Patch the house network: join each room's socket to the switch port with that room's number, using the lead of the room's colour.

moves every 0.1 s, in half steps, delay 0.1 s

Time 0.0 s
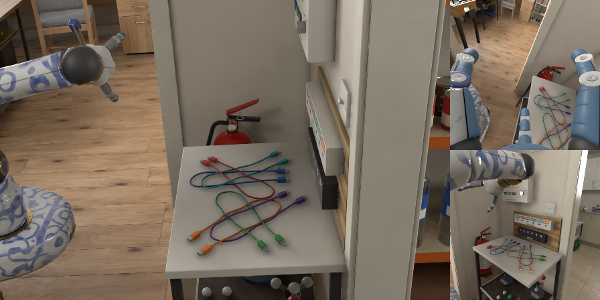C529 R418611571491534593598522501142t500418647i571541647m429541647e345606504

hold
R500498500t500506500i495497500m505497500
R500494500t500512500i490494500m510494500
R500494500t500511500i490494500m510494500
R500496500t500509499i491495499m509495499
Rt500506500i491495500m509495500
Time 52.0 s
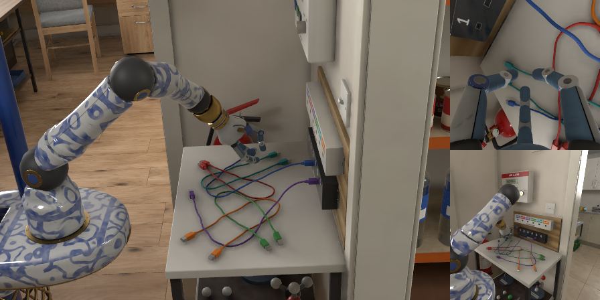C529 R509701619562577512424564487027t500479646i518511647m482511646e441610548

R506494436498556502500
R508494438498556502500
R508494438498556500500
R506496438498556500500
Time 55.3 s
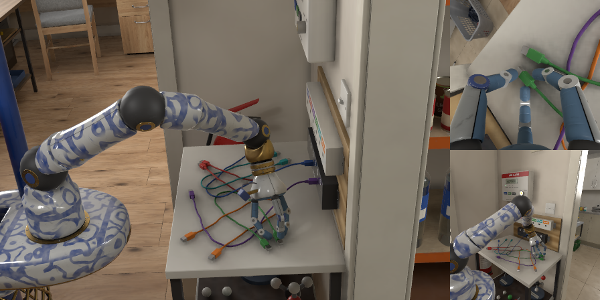C529 R517716545516588455471548582026t500479646i518511647m482511646e447622535

Ri496497500
Rt500505500i496498500m504498500
Rt500505500i496498500m504498500
Rt500505500i496497500m504497500
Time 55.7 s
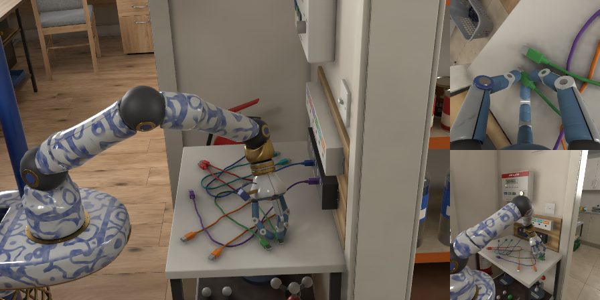C529 R517716545516588455471548582016t500485646i514508647m485509647e447622535

Rt500505500i500500499m499500500
Rt500505500i500501499m499501499
Rt500501499i495498498m505498498
Rt500503497i490495496m510495496
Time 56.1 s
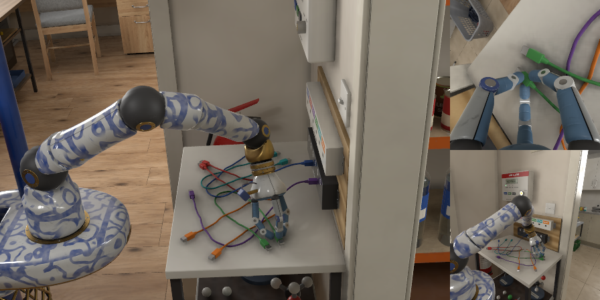C529 R517716545516588455471548582012t500490647i514508647m485508647e447622535

Rt500503497i490494496m510495496
Rt500504498i490495496m510496496
R500498498i489496495m511497495
R500490498t500504498i487496494m513496494
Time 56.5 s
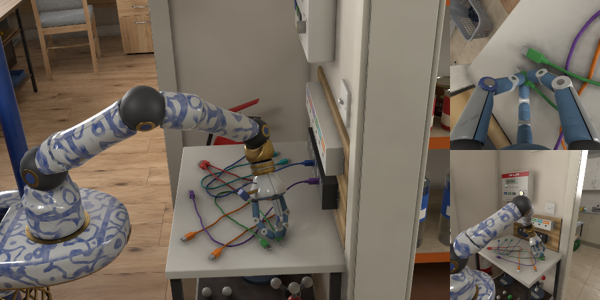C529 R517716545516588455471548582008t500492645i512505647m487506646e447622535

R500480500i487496493
R500468500
R500462500m514497493
R500474500t500502499i487497494
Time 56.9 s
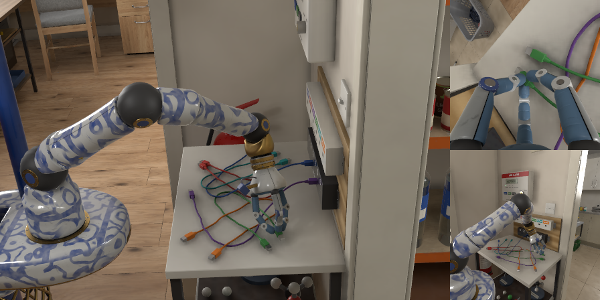C529 R517711545517588455471548582007t500493644i512505646m487506646e445620535

hold
R500498500
hold
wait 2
R502480510500498500500t500501500m515497493
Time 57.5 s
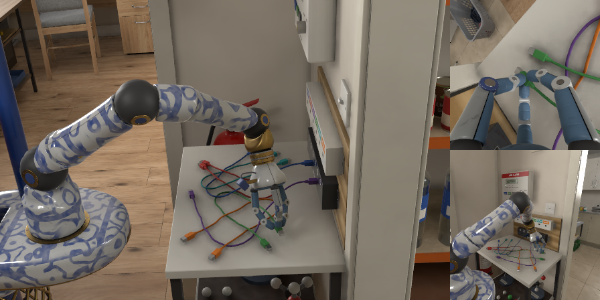C529 R517708545516588455471548582007t500493644i512505646m487506646e444619535

R502460524500494500500
R503452546498482498500
R505452566493470497500
R505456580491464495500i486498494e490480528
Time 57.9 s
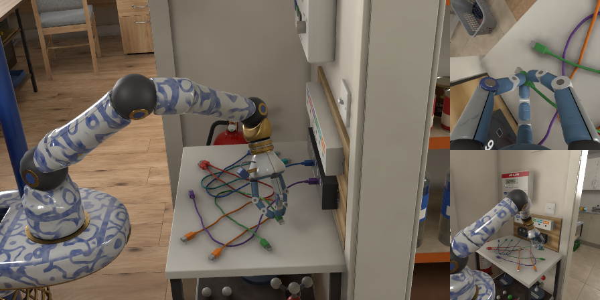C529 R517702550520587455465549580007t500492644i512505647m487506646e442615538

R505466580493460495500
R504478576493458495500t500501500i486498493
R504486576493458493500
R504490576495456493500m515498493
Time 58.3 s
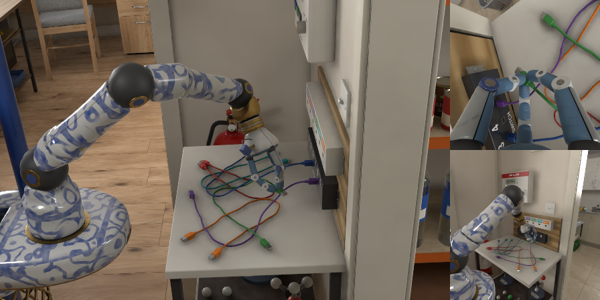C529 R519693570538583459443556560007t500493645i512505647m487506646e440611545

R504494574495456493500
R504496576494456491500t501500500e500498510
R506498576496456490500
R506500576498456490500
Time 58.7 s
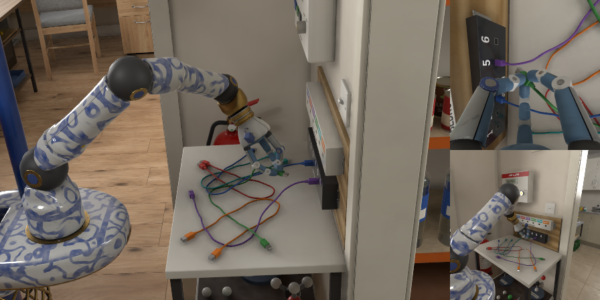C529 R521692585553579469432561539007t500493645i512505647m487506646e440610548

R507502580498458490500
R513506583499460492500i485498493
R521512580499464492500
R534518559501472494500t501499500m515497492
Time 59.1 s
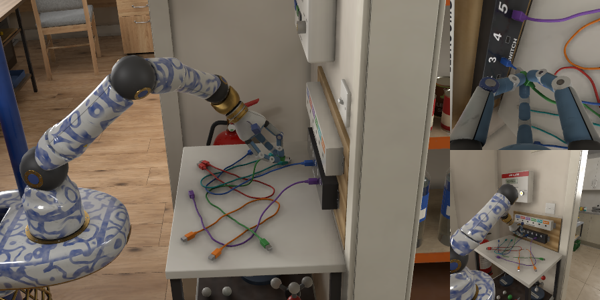C529 R523693604565575487427567515007t500492645i512505647m487506646e441611551

R543522538501482496500t501499500
R541520518502492498500
R531516505t501500500i485499493
R516508499t501500500m515497493
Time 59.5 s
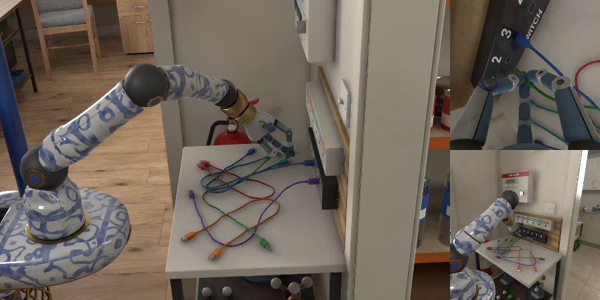C529 R531697614569573497427569504007t500492645i512505647m487506646e447618555

R506502497500500498500t501500500
R500500498
hold
hold
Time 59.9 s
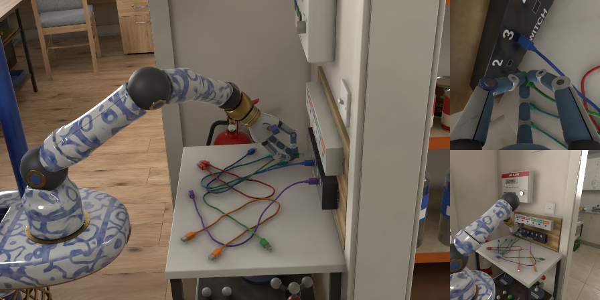C529 R533698614569572497428569504007t500492645i512505647m487506646e448619555

hold
hold
R510498500
R521500503500502500500
R523500502
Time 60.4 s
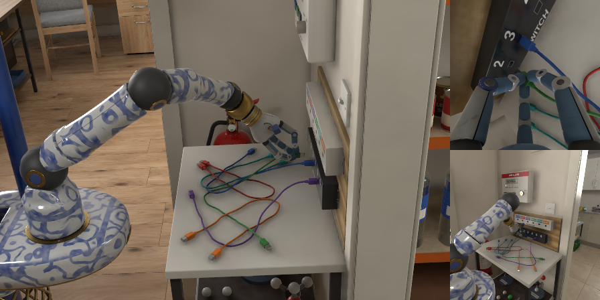C529 R535698614569572497428569504007t500492645i512505647m487506646e448620555

R518498501
R514500500
R512500500
R512498500
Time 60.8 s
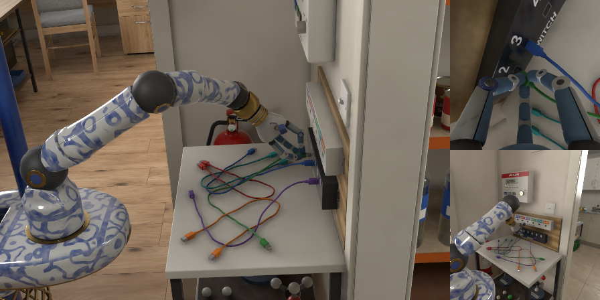C529 R539698614569572496428569505007t500492645i512505647m487506646e450622557

R512500500
Re506510497
hold
R504500499
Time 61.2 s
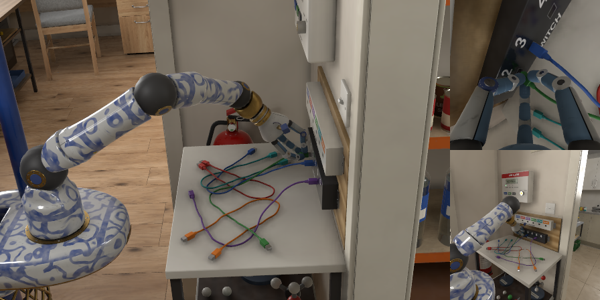C529 R540698614569572496428569505008t500492644i512506647m488507646e451624557

hold
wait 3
R500500500i489497495m511497495
Ri496499498m504499498
Ri500501500m500501500
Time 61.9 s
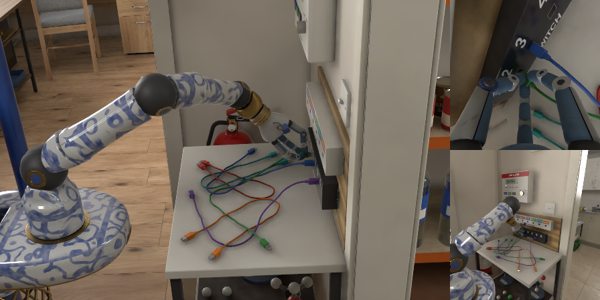C529 R540698614569572496428569505008t500492645i512506647m487507646e451624556

R500500500500500498500t500498500i501501500m499501500
R494504499498498490500t500497500i501501500m499501500
R488506498499494480500t500497500i501501500m498501500
R484506499498490478500t500493501i504503500m496503500
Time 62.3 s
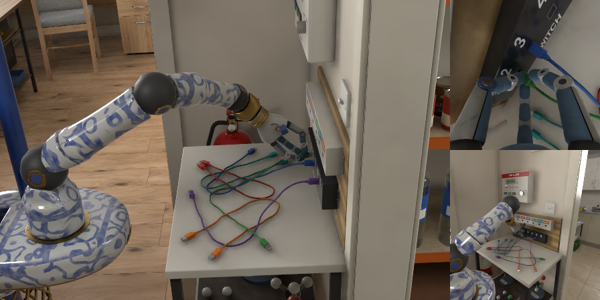C529 R539699614575566497434575503013t500489645i515507647m485508647e450622556

R484506499499490480500t500493501
R490506500498496486500t500494501i502502499m498501500
Rt500496501i500501500
R500500500500500500500
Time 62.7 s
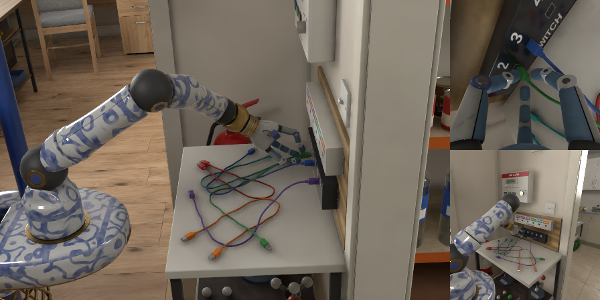C529 R537700614581558500442581499023t500482646i517509646m482510647e449621556

Rt500501501i498499500m502499500
Rt500504501i495498500m504498500
Rt500505500i495497500m504498500
Rt500506500i495497500m505498500
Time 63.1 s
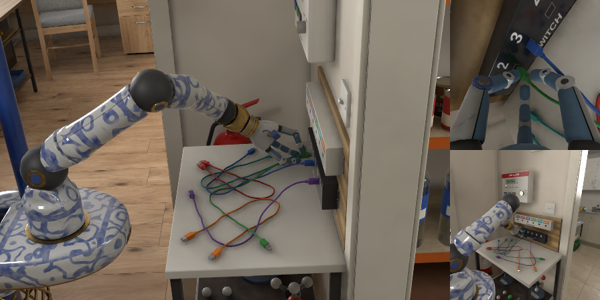C529 R537700614581559500441581499018t500484647i515508647m485509647e449621556

Rt500506500i495497500m505498500
Rm505497500
Rt500506497i492495496m507496497
Rt500517490i478487484m520488486
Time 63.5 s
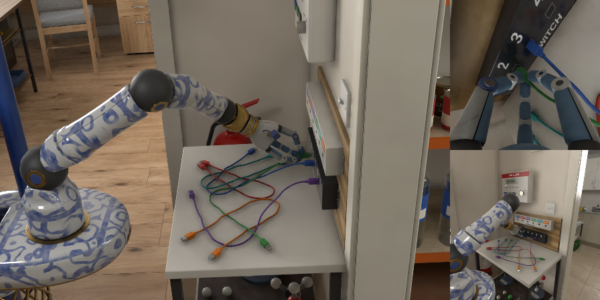C529 R537699614581559500441581499008t500488648i511507648m490506647e449621555

Rt500527483i467481473m529483475
R504498501t500520488i474486481m523487483
R514494500t500510494i481491487m517491488
R520494501i480489486m518490487
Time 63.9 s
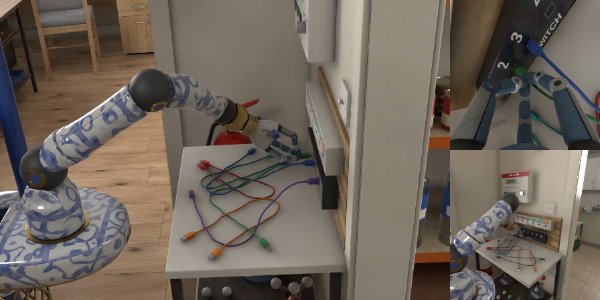C529 R537699614581559500441581499000t500497643i508504645m493504645e449621556

R524496500t500510494i479488485m519489486
R524500500t500507496i482490488m516491489
R526502500t500503499i487493493m511493494
R524502498t500499501i492496496m506496497
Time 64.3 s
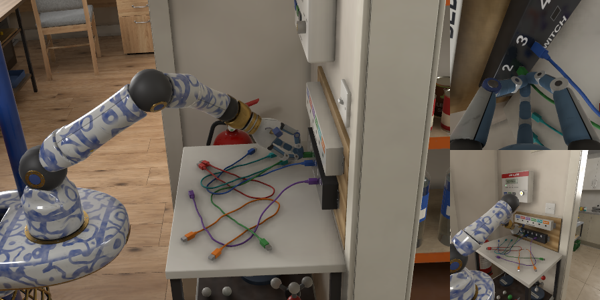C529 R539698614581559500441581499000t500497643i508505646m492505645e449621556

Rt500498501i493495497m505496498
hold
hold
hold
R508502499
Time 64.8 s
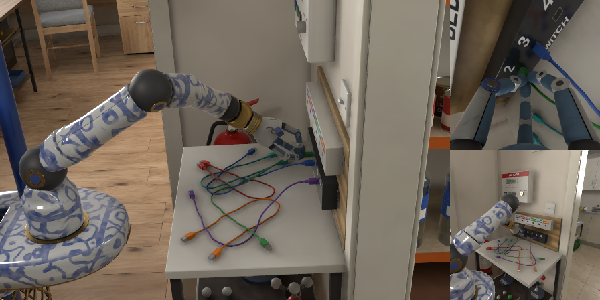C529 R539698614580559500441580499003t500495644i510507647m490507646e449621556

R498500500
R498498500t500496501i496497497m503498498
R500498500t500489502i503502499m496503499
Rt500485502i509505500m491506500
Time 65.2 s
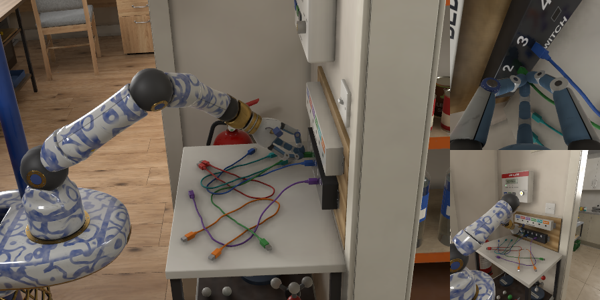C529 R539698614581559500441581499003t500493645i509505646m491505646e449620556

Ri510506501m490506501
Ri507504501m494504501
hold
Rt500499500
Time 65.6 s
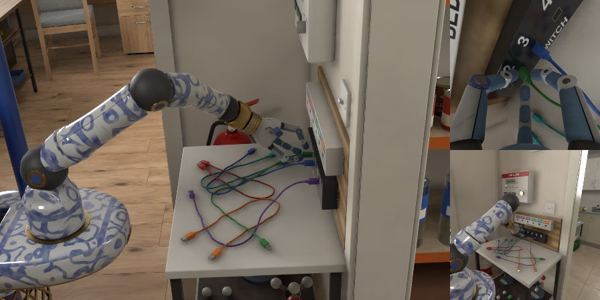C529 R539698614581559500441581499026t500479646i518511647m482511646e449620556

R498496498
R484480499500504500500
R467462493500510500500
R450456478501526504500
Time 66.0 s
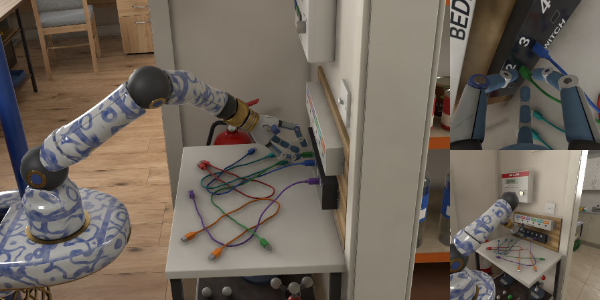C529 R535693613581559497441581501027t500479646i519511647m482511646e446617556

R439460459501544506500
R441478447501552506500
R450496441501556508500e497496517
R458508440501558508500e509510517
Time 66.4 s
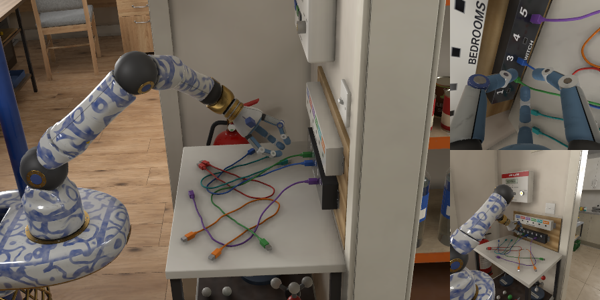C529 R523688602573562470443578524027t500479646i519511647m482511646e441611559

R464514443501558508500
R466514443503560506500
R467514445503560506500
R467514447503560506500
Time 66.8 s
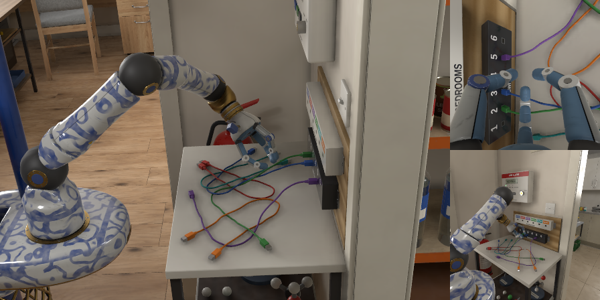C529 R515691590554565447453576546027t500479646i519511647m482511646e443613561

R471514448503560506500
R471514446505560505500
R471514446505558503500
R469512444507558503500e518522483
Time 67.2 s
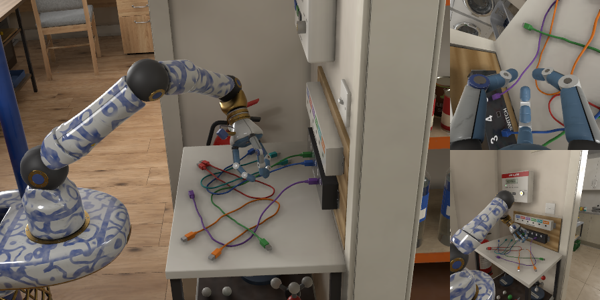C529 R508694578524569432476572565027t500479646i519511647m482511646e446617563

R471512444506558501500e516522475
R470514442504558501500e509512482
R468514442504558501500e502502486
R466512439506558499500e495494481
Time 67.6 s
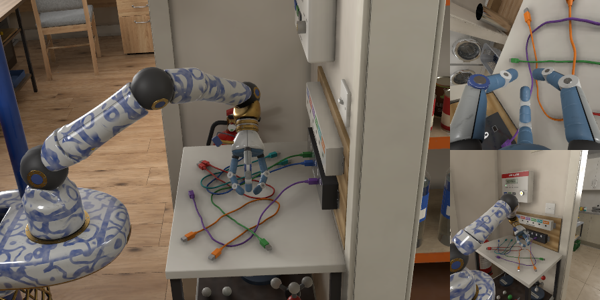C529 R499697564489573432510569572027t500479646i519511647m482511646e449621558

R465514433506556499500e492490473
R462516429506554499500
R460518425506552497500
R462524429504540497500
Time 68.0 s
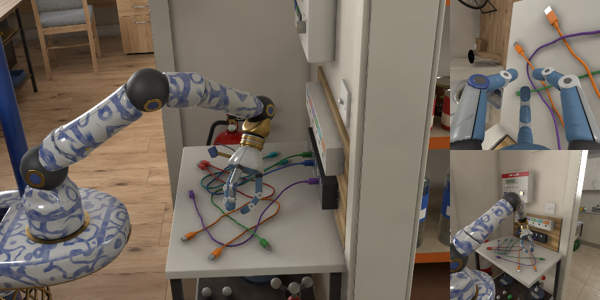C529 R491701551467575443537566566027t500479646i519511647m482511646e448619552

R466528443502526500500
R476528461500514500500
R484526474
R492514489
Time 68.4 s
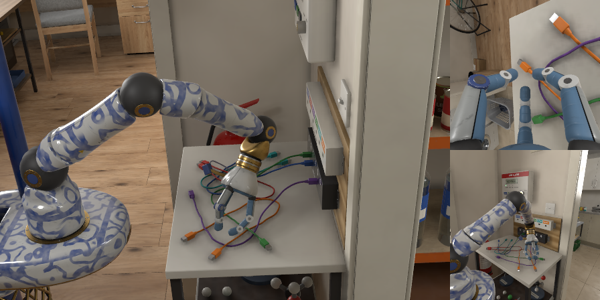C529 R484707539458576451549565558027t500479646i519511647m482511646e446618543

hold
R500500500
hold
R500502498
R497508492500498500500
R494518487502496500500
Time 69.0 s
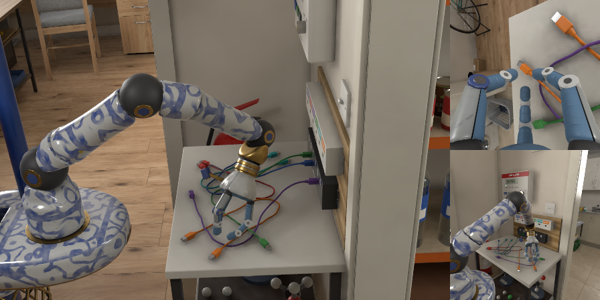C529 R483708539458576451549565559027t500479646i519511647m482511646e446618542

R491524483502496500500
R489526483500494500500
R490522485
R490518487
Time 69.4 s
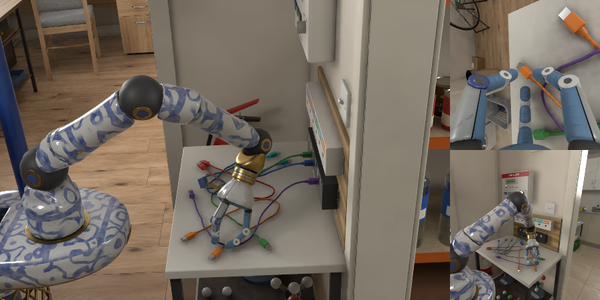C529 R482713535460577450547564561027t500479646i519511647m482511646e446618541

R492514489
R495510493
R499506496
R500504498
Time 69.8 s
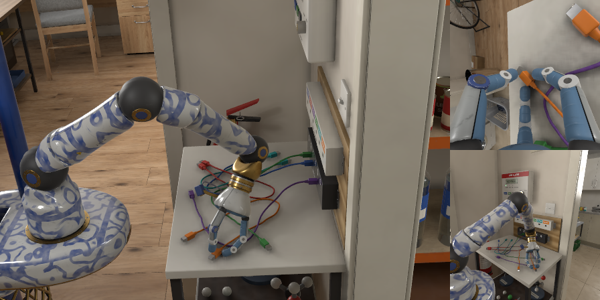C529 R480716533461577449546564561026t500479646i518510646m482510646e446619539

Rm499501501
hold
Ri500503500
Ri500503501m498502502
R498502500t500502500i498501501m501501501
Rt500505500i496499501m503499501
Rm504499500
Rt500505500i496499500m504499500
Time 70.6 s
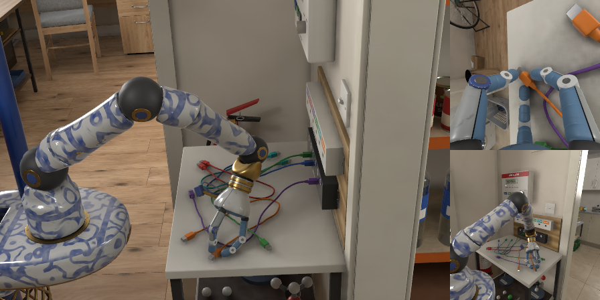C529 R480717533461577449547564561020t500482646i516508647m484508646e446619539

R500500500t500505500i495498500m504499500
Rt500505500m504499500
Rt500505500i500501500m500501500
Rt500505500
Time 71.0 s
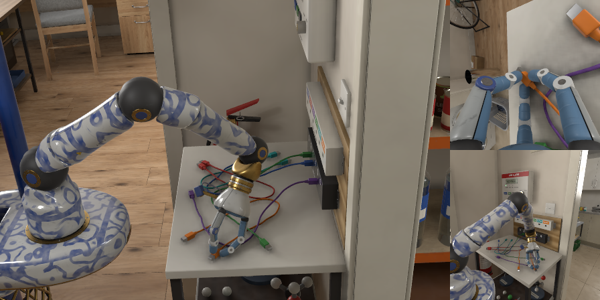C529 R480717533461577449546564561012t500488646i513506647m486507647e446619539

Rt500505500
Rt500500499i497499499m502500499
Rt500502498i492496497m507497497
Rt500504497i491495496m509496496
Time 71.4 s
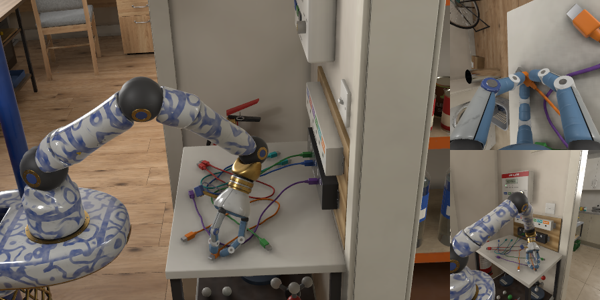C529 R480717533460577449546564561011t500491647i514507647m486508647e446619539

Rt500505498i491496496m509496496
Rt500505497i490497495m510496495
R500498500t500505498i489496495m511496495
R500490500t500505497i488496494m512495494
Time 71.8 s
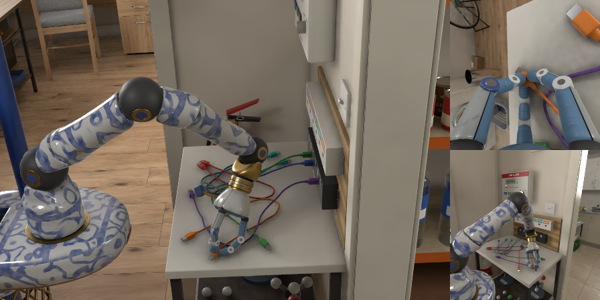C529 R480717533460577449546564561008t500493645i513506646m487506646e446619539

R500480500t500504498e491492493
R500468500
R500462498i487496494
R500474500m512496494
